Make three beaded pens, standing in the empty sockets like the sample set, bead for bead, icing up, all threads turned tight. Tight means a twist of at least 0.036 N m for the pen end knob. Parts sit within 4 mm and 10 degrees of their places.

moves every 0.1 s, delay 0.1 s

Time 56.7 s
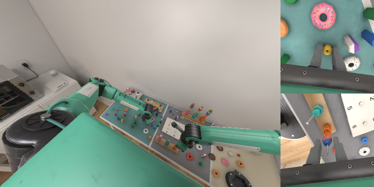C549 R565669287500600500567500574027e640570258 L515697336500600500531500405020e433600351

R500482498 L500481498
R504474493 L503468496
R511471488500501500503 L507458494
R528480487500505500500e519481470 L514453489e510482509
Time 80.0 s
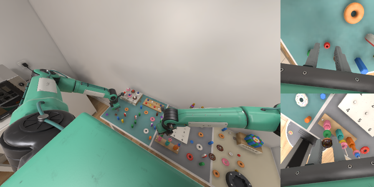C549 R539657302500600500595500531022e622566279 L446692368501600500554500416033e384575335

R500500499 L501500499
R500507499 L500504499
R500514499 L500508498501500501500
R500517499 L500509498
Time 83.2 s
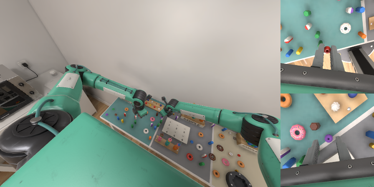C549 R550687351486597521584500554037e613585280 L502656329499600501554501416014e413579352

R500511499 L548490466e560511512
R501504499501500500500 L548491466e561511508
R500500498 L548492466e561511504
L548493466e562511499
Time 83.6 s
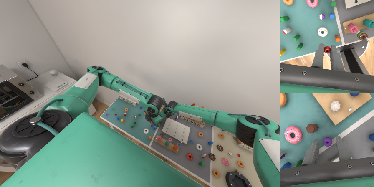C549 R550691351486597522584500554037e610589281 L522652316499600500554501416014e437583358

L548495465e562510495
L547497466e560510491
L543499469e553509489
L537501473
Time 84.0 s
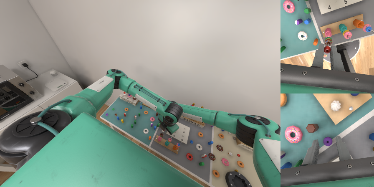C549 R550691351486597522584500554037e610589281 L542651303499600501554501416014e463588356

L527503480
L517506487
L508506493
L503503497
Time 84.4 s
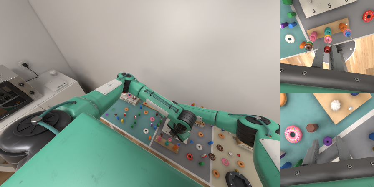C549 R550691351486597522584500554037e610589281 L552653296499600501554501416014e478591351

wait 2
R500499499
hold
L499499499
R499499499 L498499499
hold
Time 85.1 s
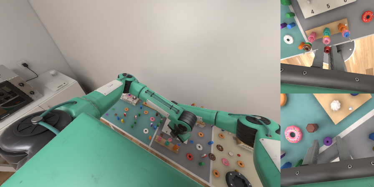C549 R550691351486597522584500554037e610589281 L552653295500600501554501416014e479592351

hold
L499500500
hold
L499500499
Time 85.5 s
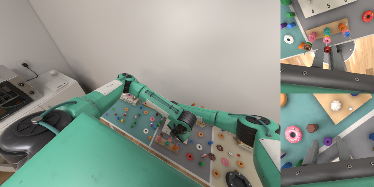C549 R550691351486597522584500554037e610589281 L552653295499600501554501416014e479592351

L498501498
L497502497500500499500
L496504498
L497505498
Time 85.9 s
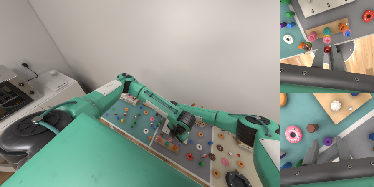C549 R550691351486597522584500554037e610589281 L551654295500600500554500416014e478592351

L498505499
L499505499
L500506499
L500505499
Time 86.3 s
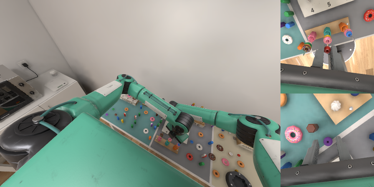C549 R550691351486597522584500554037e610589281 L551657295500600500554500416014e477593351

hold
hold
hold
R500504499 L499507499499500500500
R500509499 L499514499
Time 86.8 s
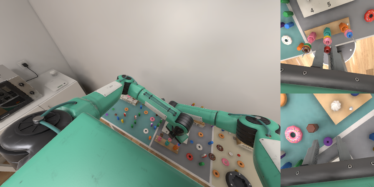C549 R550691352486597522584500554037e610589281 L551659295500600500554500416014e477595350

R499510499 L499518499
R499508500 L500516499
R500506500 L500512499
R499504499500500500478 L500507499500500500513
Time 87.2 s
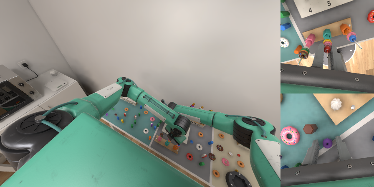C549 R550696352486597522584500554037e608592280 L551665295500600499554499416014e476598349

L499503498
hold
hold
L500497500
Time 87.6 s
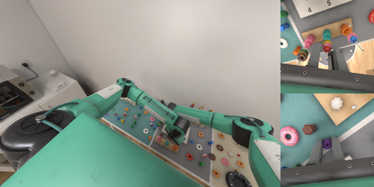C549 R550696352486597522584500554020e608592281 L551666295500600499554499416027e476599349

R500499499500500500493 L500489499e502491503
R500497499500500500504 L498478500
R500491499 L491465503
R500482498 L481458508
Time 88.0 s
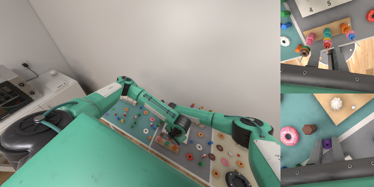C549 R550695351486597522584500554020e608592281 L549659295500600499554499416027e475594351

R499470495 L464463516
R498460492 L450475523500500501503
R496454485 L441486527e434482515
R495451478 L438494528500500500504e427483509
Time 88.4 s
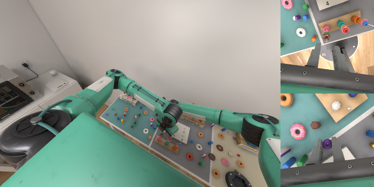C549 R549683350486597522584500554020e613585280 L534648302500600499554499416030e462588356

R494453470 L438500528e423485502
R493457465 L440503528e424486494
R492462460 L440507528e422485488
R492467457 L440509527501500501504e424484482
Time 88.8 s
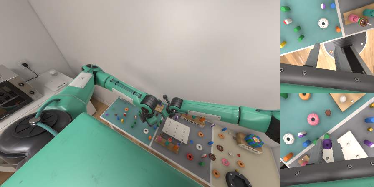C549 R547664337486596522584500554020e622573277 L509648314501600499554499416032e431581357

R492471453 L440511528
R491475451e514484489 L441513528
R491481450 L441515527
R491485451 L441516527
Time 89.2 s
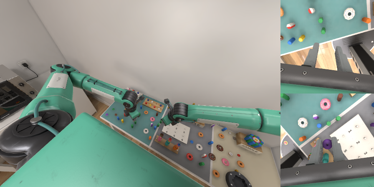C549 R543652319486596522584500554020e629565272 L484653327500600500554499416036e400575347

R492493456 L443518527
R493500464 L443520527
R496506477e501507498 L444521527
R498507487e499505500 L444523527
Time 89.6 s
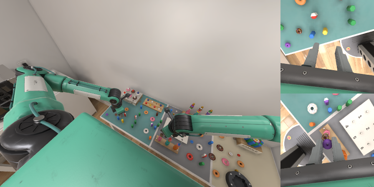C549 R540650303486597522584500554020e632565269 L460661338500600499554499416036e378568331

R499505494e499502501 L446527526
L447530525
L450533523
L454536521
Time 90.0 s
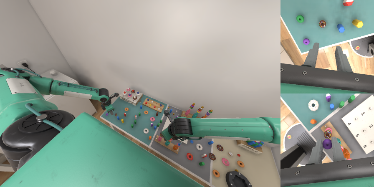C549 R540652301486597522584500554020e632567269 L438673349500600500554499416036e369563320

L465537516
L476534512
L487526506
L495518501e509506511
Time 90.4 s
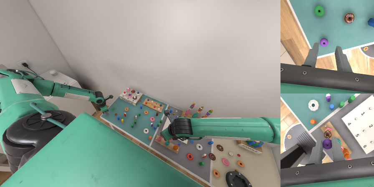C549 R540652301486597522584500554020e633566269 L424688356500600500554500416036e369565320

L499509499e507504508
hold
hold
hold
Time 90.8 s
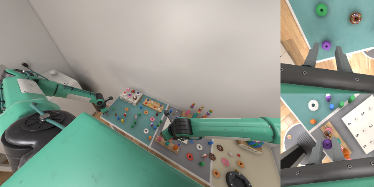C549 R540652301486597522584500554020e632567269 L423692356500600500554500416036e371567323

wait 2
R501500499
L502498498
R501500498
L501499499
hold
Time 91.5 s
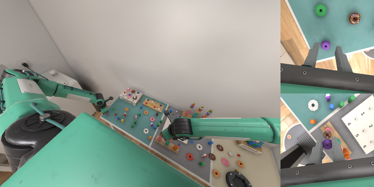C549 R540652301486597522584500554020e632567269 L424692356500600500554500416036e371567323

L500499499
R500500500
R498500502
R497501503
R497501503
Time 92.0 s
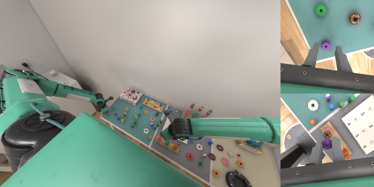C549 R540653301486597522584500554020e632567270 L424692356500600500554500416036e371567323

R497501503
R497501503
R499503501
R500505500
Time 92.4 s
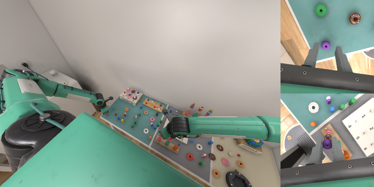C549 R539653303486597521584500554020e631568271 L424692356500600500554500416036e371567323

R501505499
R500505499
R500504498
R500502498
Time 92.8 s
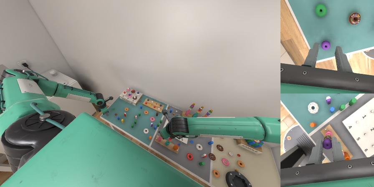C549 R539656303486597522584500554020e630569271 L424692356500600500554500416036e371567323

hold
hold
R501505499 L499504500
R501510499 L498509500
R500512499 L498511500
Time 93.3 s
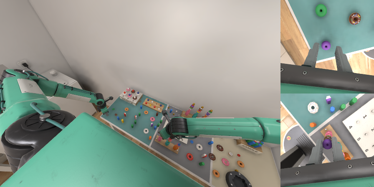C549 R539657303486597522584500554020e630571271 L424692356500600500554500416036e371567323

R500510499 L500509499
R500508498 L501506499
R501505498501500500513 L500503499500500500478
hold
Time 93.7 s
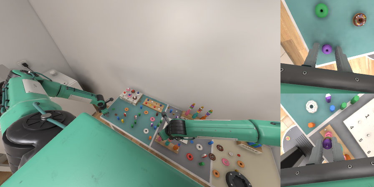C549 R539662303486597521584500554020e630574270 L423697356500600500554500416036e373569325

R500500499500500500500
hold
R500498499 L500498498
R501489498e501489502 L501490498500500500493
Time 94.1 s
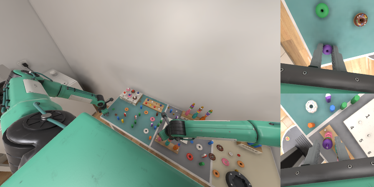C549 R539662303486597522584500554033e629575270 L423697356500600500554500416020e373569325

R503478498 L503479497500500500504
R515467500501504500500 L511467493
R531463502501509500497 L522459488
R549469503502515501500e533475463 L535457482
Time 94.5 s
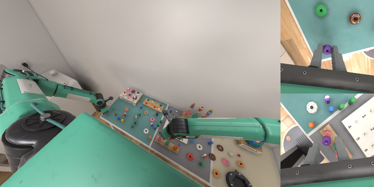C549 R541655303486597522585500553033e632568269 L425690355500600500554499416020e370566322

R562480505502520501500e535482454 L545460478
R568491506502524501500e532489451 L551467475
R570497507503527501497e528495450 L553471475
R569502506504529500500 L553476474
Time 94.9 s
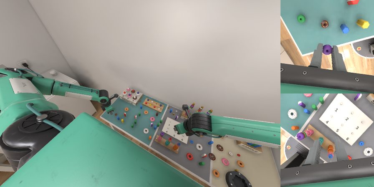C549 R564645306492596528596500528030e646561251 L442674348500600500554500416020e370564323

R569504506504531500500 L555478473
R570507506504532499500e513506463 L556480471e534514533
R571509505504534499497e510505469 L557481472e542515536
R570511505504534499500e506506475 L557484472e547518536
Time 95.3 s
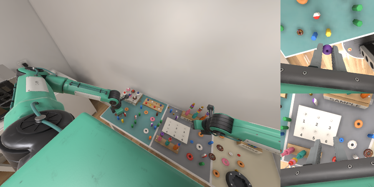C549 R593647309505594534599500485027e654562233 L464664337500600500554500416020e380570333

R569513504503534498500e504509481 L557486471e553520535
R568514504503533497500e502509488 L556486472e559519532
R568516503503533497500e501510493 L557487472e564518530
R567518503503532497500e499510499 L557488472e568518525
